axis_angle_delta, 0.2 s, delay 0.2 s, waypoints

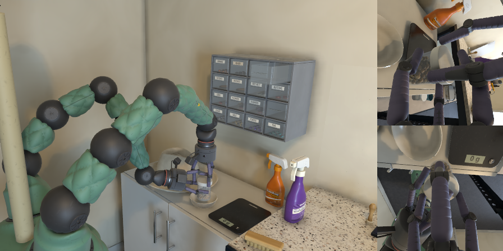R 599 -120 162, 1 0 -100, 61 -79 0, 68. L 600 -122 147, 85 -46 -24, 22 -12 97, 65. Camera -207 -887 722, 65 70 -29, 74 -68 2

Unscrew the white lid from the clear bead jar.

right position: 0.0 0.0 0.1; rotation: 0.00 0.01 -1.00 41.0
left position: 0.0 0.0 0.0; gripper: 5.1
